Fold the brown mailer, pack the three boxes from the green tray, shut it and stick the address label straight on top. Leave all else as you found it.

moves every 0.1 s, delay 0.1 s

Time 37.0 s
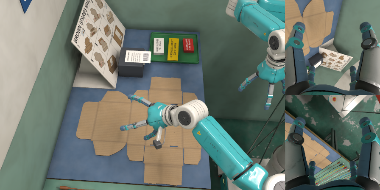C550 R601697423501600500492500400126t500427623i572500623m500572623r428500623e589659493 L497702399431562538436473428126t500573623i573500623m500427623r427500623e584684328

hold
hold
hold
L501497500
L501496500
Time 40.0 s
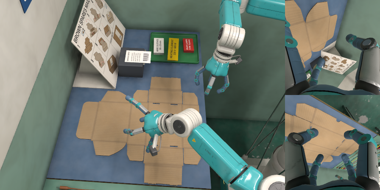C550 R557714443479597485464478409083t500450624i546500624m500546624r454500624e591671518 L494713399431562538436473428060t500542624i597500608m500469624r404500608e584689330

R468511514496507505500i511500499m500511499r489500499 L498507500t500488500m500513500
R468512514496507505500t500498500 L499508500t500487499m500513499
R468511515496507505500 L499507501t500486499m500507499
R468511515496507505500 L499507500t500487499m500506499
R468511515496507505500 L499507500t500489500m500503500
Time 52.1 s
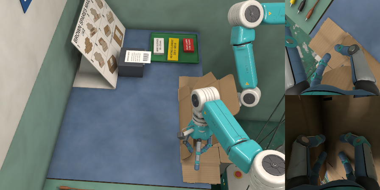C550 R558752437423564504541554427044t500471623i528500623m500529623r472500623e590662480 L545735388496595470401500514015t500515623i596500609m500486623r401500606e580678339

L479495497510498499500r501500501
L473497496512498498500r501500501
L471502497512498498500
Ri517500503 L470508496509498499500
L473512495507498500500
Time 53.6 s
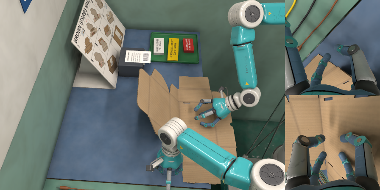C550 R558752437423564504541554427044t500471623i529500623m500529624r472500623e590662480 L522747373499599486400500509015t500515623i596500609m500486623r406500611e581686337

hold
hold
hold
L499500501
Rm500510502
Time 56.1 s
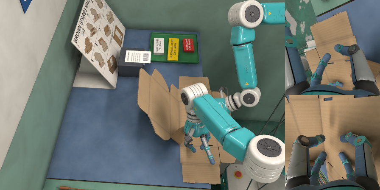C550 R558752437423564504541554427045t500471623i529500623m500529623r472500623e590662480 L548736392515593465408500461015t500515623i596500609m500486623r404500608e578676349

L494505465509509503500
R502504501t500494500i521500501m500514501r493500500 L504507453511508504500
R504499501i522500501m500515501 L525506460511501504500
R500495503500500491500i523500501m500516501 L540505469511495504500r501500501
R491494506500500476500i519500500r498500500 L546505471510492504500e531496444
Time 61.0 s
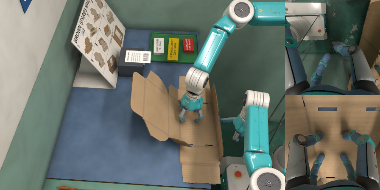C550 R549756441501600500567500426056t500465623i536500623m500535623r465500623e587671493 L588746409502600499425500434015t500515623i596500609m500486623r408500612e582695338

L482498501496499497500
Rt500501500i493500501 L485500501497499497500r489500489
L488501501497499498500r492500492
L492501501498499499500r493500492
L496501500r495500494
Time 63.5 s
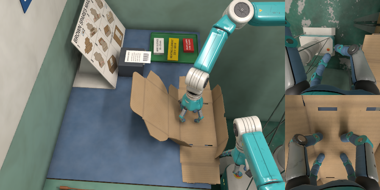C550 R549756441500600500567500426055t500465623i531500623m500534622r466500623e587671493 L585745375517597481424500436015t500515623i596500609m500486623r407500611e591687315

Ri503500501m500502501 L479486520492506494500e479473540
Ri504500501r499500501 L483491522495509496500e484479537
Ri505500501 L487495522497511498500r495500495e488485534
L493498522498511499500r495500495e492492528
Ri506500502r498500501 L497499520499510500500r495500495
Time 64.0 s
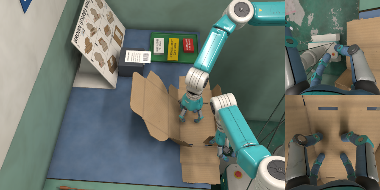C550 R549756441500600500567500426055t500465623i532500622m500534623r466500623e587671493 L574739387522591465414500448015t500515623i596500609m500486623r406500611e580675338

Rm500503502 L499499513500507500500r495500494
Ri507500502 L501501502500501500500
Rr497500501 L503503482504492503500r495500494
Ri508500502 L507506465509486505500r495500494
L515512460512486508500r498500498
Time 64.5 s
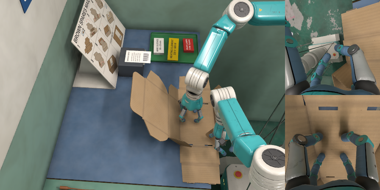C550 R548756441500600499567499426055t500465623i532500623m500534623r466500623e588671493 L575740386519593468415499448015t500515623i596500609m500486623r404500609e582675330

Ri509500502m500504501r496500501 L520516468513490509500
L514510482508495506500r499500499e519508465
Ri510500502 L504502494503498502500r499500499
hold
Ri511500502r495500501 L499499501r498500498
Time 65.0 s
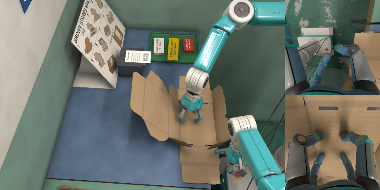C550 R548756441500600499567499426055t500465623i532500623m500534623r466500623e587671493 L580745375513598484422500437015t500515623i596500609m500486623r405500610e590677314

Rm500505501
hold
Ri512500502
L500500501
Ri512500502r494500501
Ri513500502
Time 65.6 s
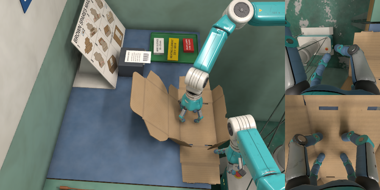C550 R548756441500600500567500426055t500465623i533500623m500534623r466500623e587671493 L580745375513598484422500438015t500515623i596500609m500486623r405500610e590678315

hold
Rt500500501i513500502
Ri513500502 L508507493505498505500
Ri513500502m500505501 L522523482515493513500
Rr496500500 L528534481522491519500
Rt500499500 L522539493522492520500
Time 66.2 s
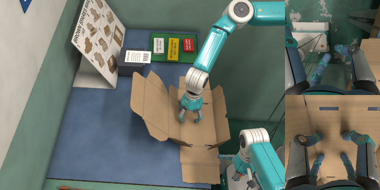C550 R548756441500600500567500426055t500466624i536500623m500535623r464500623e587671493 L587755370496600503427499431015t500515623i596500609m500486623r405500610e602681300

Rr497500500 L514541504520493520500
Rr499500500 L507544509518494518500
L500544512516494516500
Ri510500502r501500500 L485532514510495511500
L472516514504496505500
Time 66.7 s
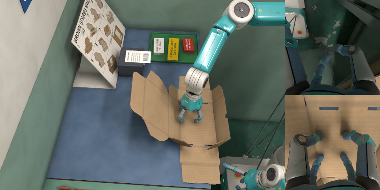C550 R548756441500600500567500426056t500466623i536500623m500535623r462500623e587671493 L589777375466589530435501424015t500515623i596500609m500486623r405500610e617701293

Rr502500501 L474503510501498502500
Rr503500500 L485494505
Ri509500502m500504501 L494486500499500500500
Rm500503501r503500500 L498481499499500499500
Rr504500500 L500478500498500498500r498500498
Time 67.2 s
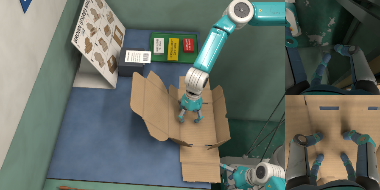C550 R548756441500600500567500426057t500465623i536500623m500536623r463500623e587671493 L581773378465589530436500423015t500515623i596500609m500486623r406500611e613700295

Ri508500502 L501476502498500498500
Rr504500500 L502475505498500497500
Rt500500499 L502476508497500497500r495500495
Ri507500502m500502501 L502478512497501497500
Rr503500500 L502480515498501497500r494500494
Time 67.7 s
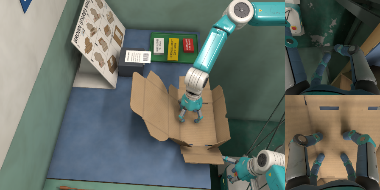C550 R548756441500600500567500426056t500465623i536500623m500536623r465500623e587671493 L582761381470592525437500423015t500515623i596500609m500486623r409500613e607693298

L502482518498500497500r493500493
Rt500500501i506500502 L502486519498500498500r492500492
L502490519498501499500r491500491
L502494519499501499500r490500490
Ri505500502m500501501 L501497517r491500490
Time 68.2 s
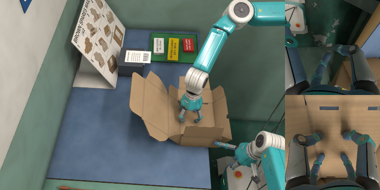C550 R548756441500600500567500426057t500465623i536500623m500536623r466500623e587671493 L583755389473594521437500422015t500515623i596500609m500486623r408500612e599693305

L500499514r491500490
L500500509r491500490
Lr491500490
Ri504500502 L500499496r492500490
L499499487r492500490
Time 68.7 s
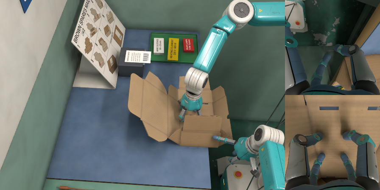C550 R548756441501600500567500426056t500465624i536500623m500536623r467500623e587671493 L583755393474594522437500422015t500515623i596500609m500486623r404500609e596695309

Rr500500499 L499502482500501501500r495500493
L498505481501501502500r496500493
Ri503500502m500500501r499500500 L498508483502501502500r496500493
Rm500500501r498500500 L499511484502500502500r495500492
Rm500499500 L502514485502500503500r495500492
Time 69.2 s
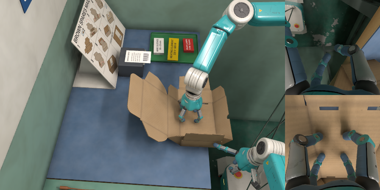C550 R548756441501600500567500425056t500465624i536500624m500535624r466500623e587671493 L582759383471592524437501423015t500515623i596500609m500486623r400500605e605693300

L507514485501501502500r496500493
L517506482495506495500r501500501e507488492
L524497479489510488500r504500504
Ri503500502 L517494486491508490500r504500504
Ri503500502 L507497495r502500502
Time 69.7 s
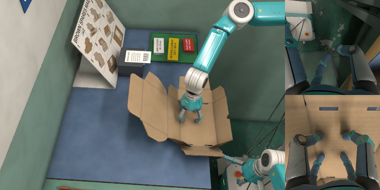C550 R548756441501600500567500426056t500465624i535500623m500535623r465500623e587671493 L590761374482597518429500430015t500515623i596500609m500486623r404500608e608687296

Ri503500501 L501499499
Lr498500498
Lm500499500r498500498
Lt500507502i497500502m500492502r501500501
Rt500500499 Lt500525505i490500507m500475505r508500506
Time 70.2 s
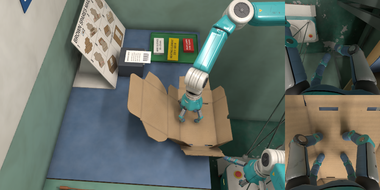C550 R548756441501600500567500426056t500465624i535500623m500535623r465500623e587671493 L591761374483597518429500430018t500516624i595500609m500484624r405500610e608687296

Rm500499500 Lt500542504i483500512m500456504r517500511
Ri502500501 Lt500548498i481500511m500451498r520500512
Lt500534495i485500508m500463495r515500508
Lt500519495
hold
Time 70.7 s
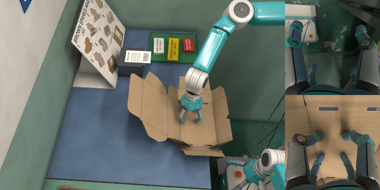C550 R548756441501600500567500426056t500465623i535500623m500535623r465500623e587671493 L591761374483597518429500430126t500571624i574500622m500430625r426500623e608687296

Rt500500501r500500501
R502506501 L500498501499500500500t500497499i496500500m500502499r504500500
R502494503 L501489510498497499500t500488499i487500500m500511499r512500500
R502478504 L503478521498493498500t500488500i488500500m500511499r512500500
R501457505i500500501 L504467532497490498500t500489500i489500500m500510500r511500500
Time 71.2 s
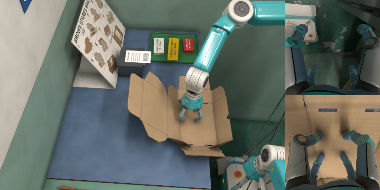C550 R548752442501600500567500426055t500465624i537500624m500534623r465500624e588668495 L591757378484597515432500426112t500563623i562500623m500437623r437500623e603687300

R502448507t500504500i495500500m500497500r504500500e505464512 L504461537496489497500t500493500i488500500m500511500r511500500
R500456519501496500500t500513500i487500499m500489500r512500500e506470518 L496456533496495495500t500494500i488500500m500512500r511500500
R497469532502492499500t500513500i485500499m500488500r513500500e506481525 L485454526497504493500t500495500i488500500m500511500r511500500
R495480543503490497500t500513499i486500499m500488500r513500499e506490529 L477457525498509493500t500495500i495500500m500504500r504500500
R493486550503488497500t500506500i487500500m500488500r512500500e507495532 L472462527500510494500t500493500i495500500m500505500r504500500
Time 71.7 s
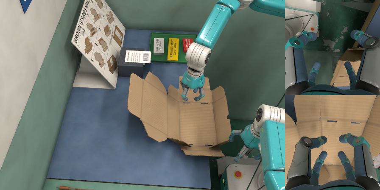C550 R547732456502600503574501432031t500479623i523500624m500523623r477500624e591655507 L586734395493599509435502424089t500553623i547500623m500451623r451500623e588678318

R493490554504486497500t500506500i494500500m500495500r506500500e507497530 L467475531504508495500t500492500m500504500r504500500
R493490554504486498500t500504500i495500500m500494500r505500500e509495529 L461487535507506497500t500497500i490500499m500510499r510500499
R493490553504486498500t500506497i491500496m500492496r508500496 L458493537508505498500t500501500i499500500m500502500r502500500
R494491553504487497500t500501500i498500500m500497500r502500500 L459495537508504499500t500499500i496500500m500505500r505500500
R495492543503489498500 L467496530507503499500t500497500i504500500m500498500r498500500
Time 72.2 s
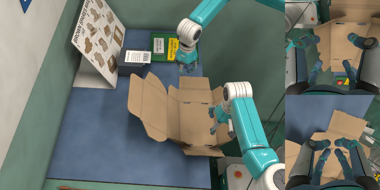C550 R543728485505599510589500454013t500487622i512500622m500513622r487500622e595653523 L565726414501598520427514434077t500548623i542500623m500457623r457500623e581677333

R497493529503492499500i502500501r498500501 L477496520505502500500i503500500m500498500
R500495514i501500500 L489497510
hold
R501499500500500500500
L501499500500500500500
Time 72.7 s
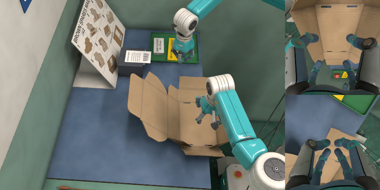C550 R542726493506599513592500460016t500485623i514500623m500515623r486500623e597653526 L559725420501597524425517436076t500545623i545500623m500456623r456500623e580678338

hold
hold
Rt500493502i511500504m500507502r490500504
Rt500475505i533500506m500525505r467500506
Rt500459504i562500497m500544503r438500497
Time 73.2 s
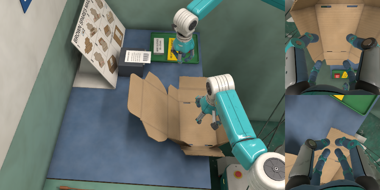C550 R542726493506599513592500460032t500476626i525500627m500522626r475500627e597653526 L559725420502597524425517436076t500545623i545500623m500456623r456500623e580678338

Rt500452498i562500488m500549498r437500488
Rt500466495i551500480m500537495r448500480
Rt500482495i529500483
Rt500493497
Ri506500495r494500495
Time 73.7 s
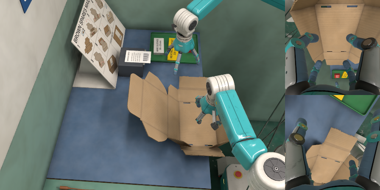C550 R542726493506599513592500460126t500428624i594500611m500572624r406500611e597653526 L559725420502597524425517436076t500545623i545500623m500456623r456500623e580678338

R500499500500499500500t500503499m500498499 L500500500
R494504503500496500500t500513500m500489499r499500499 L497508504
R488511506500492500500e494509493 L494517509
R482517508500488500500t500511500m500490499e492515491 L491526514
R477520510500486500500t500507500m500489500e492519489 L490532516
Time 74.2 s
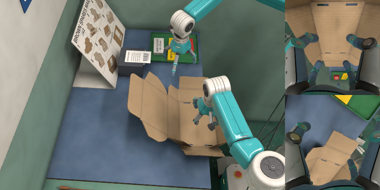C550 R537731495504599513596500471107t500440623i596500608m500561623r404500609e595657524 L556733424502597524425517436076t500545623i545500623m500456623r456500623e579682342

R476521511500485500500t500505500m500488500 L491536514
R477521510500485501500t500505500m500488500 L494536509
R481522506500487501500t500505500m500488500 L498529504
R486524503500490501500t500507500m500488500 L501521502
R494527496500494501500t500508500m500488500 L501515500
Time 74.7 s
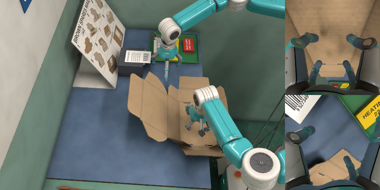C550 R526744500501599513600500495080t500449623i596500608m500543623r404500609e590670517 L553750428502597524425517436076t500545623i545500623m500456623r456500623e580692348

R502528489t500508500m500488500 L501512500
R506523489t500508500m500488500 L501510500
R506515492t500509500m500488500 L501507500
R507504499t500512500m500488500 L501508500
R509493503t500512500m500488500e503487511 L501507500501500499500
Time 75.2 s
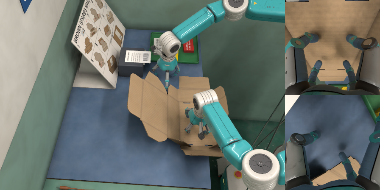C550 R528755496500599514600500497049t500463624i596500608m500526623r404500609e590676515 L553753428500597523425516436075t500544623i545500622m500456623r456500623e580694349

R515483504501501500500t500513500m500488500 Li500500501
R521477501502502499500t500513500m500494500
R523475495504504499500t500513500m500495500
R523475488506508499500t500504498m500493497
R523477480507512499500t500510494i497500503m500482490r503500502
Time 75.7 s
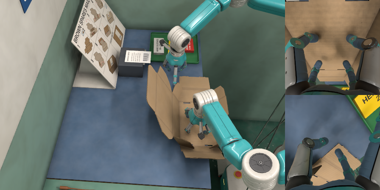C550 R537745495501598518600500492021t500481624i596500608m500516624r405500609e593666522 L553753428501597523425516435075t500544623i545500622m500456623r456500623e580694349

R523479476508514498500t500517489i495500504m500473482r505500504 Lt500501501i500500502
R521483471508517498500t500519490i495500504m500475482r505500504e495486475
R518488467507519497500t500512493i495500504m500485488r506500504e495491471
R512493467506519497500t500506497i495500504m500493496r506500504e493501468
R507496469506516497500t500499500i495500504m500501501r506500503e493506467 Le501503498
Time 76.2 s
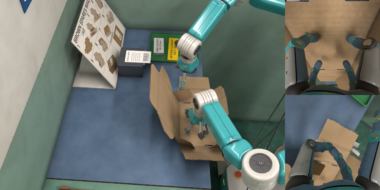C550 R549736481512594530592500462000t500491618i591500613m500499614r415500617e591657512 L553753428501597523425516435075t500544623i545500623m500456623r456500623e580694349

R503498480504510498500t500493505i506500495m500517509r489500492e496506478
R500500494500503499500t500495504i507500494r485500489e499501493
R498503521495495502500r483500488e504495523
R499505544491489505500i504500497m500506502r489500491
R512507550490491505500r491500492
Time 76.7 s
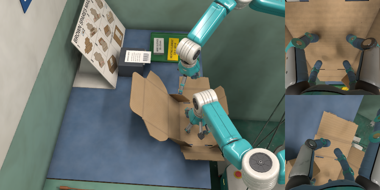C550 R549737480514595529590500456015t500485622i595500610m500514623r405500609e590658507 L553753428501597523425516435075t500544623i545500623m500456623r456500623e580693349

R527506544491497504500r498500498
R537505535493501503500m500499500r502500502 Lt500502500
R542505529494504502500m500499500e529491545
R546505519496507501500e527491535
R550505510497509501500t500500501r501500501e524492527 Li501500501
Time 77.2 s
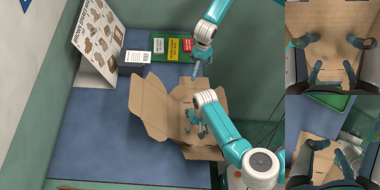C550 R569741501507599515589500455016t500485622i596500608m500515623r403500608e606652541 L553753428501597523425516436076t500545623i545500623m500456623r456500623e580693349

R552505505498510501500e522493522
R553506504499511500500
R548514496499510500500
R541522486499508500500
R538528479500507499500
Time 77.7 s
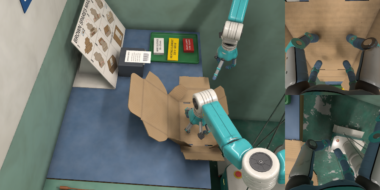C550 R594746500507599511580501441016t500485623i596500608m500515623r404500608e614651549 L553753428501597523425516436076t500545623i545500623m500456623r456500623e580693349

R535528476500506499500
R523517471500509500500
R508503468500512500500
R496493478500510500500e488497485
R490487493500506499500e499491496
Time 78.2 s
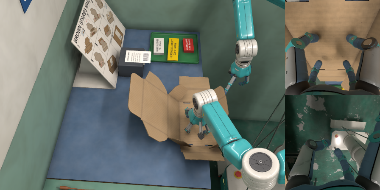C550 R606754485510599510569501427016t500485623i596500608m500515623r404500608e603659539 L553753428501597523425516436076t500545623i545500623m500456623r456500623e580693349

R483480502503502497500e501485496 Li501500500
R477474503506499493500
R474471497508498491500r499500499
R477473492508498491500r499500499
R486482493505499494500r497500497 Li501500501
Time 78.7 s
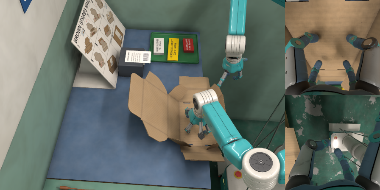C550 R595741485522595521569500427016t500485623i596500608m500515623r406500610e600652533 L553753428501597523425516435076t500545623i545500623m500456623r456500623e580693349

R495493497r495500496 Lt500502501
Rr495500495
hold
R499499500500500500500r497500497
Rr498500498 Li501500502
